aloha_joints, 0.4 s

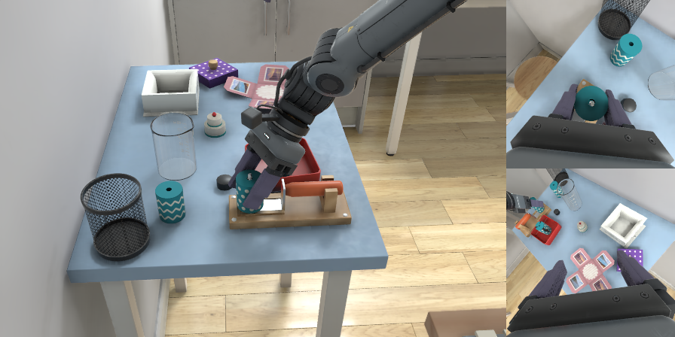R joints 29 36 -45 117 -67 -37 -98, 426 -43 239, 30 51 -80, 77 -63 -12, 94. L joints 48 65 -101 96 -9 -44 -61, 452 431 58, 52 24 -82, 41 -91 0, 49. Torso joints 685. Base. Camera 467 1075 612, -3 -79 -62, -100 5 -1
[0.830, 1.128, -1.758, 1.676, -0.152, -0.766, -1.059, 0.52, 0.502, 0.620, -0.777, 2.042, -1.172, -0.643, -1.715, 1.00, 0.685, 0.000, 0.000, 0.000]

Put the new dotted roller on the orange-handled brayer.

[0.829, 1.127, -1.758, 1.674, -0.152, -0.765, -1.059, 0.70, 0.501, 0.620, -0.777, 2.042, -1.171, -0.643, -1.715, 1.00, 0.685, 0.000, 0.000, 0.000]
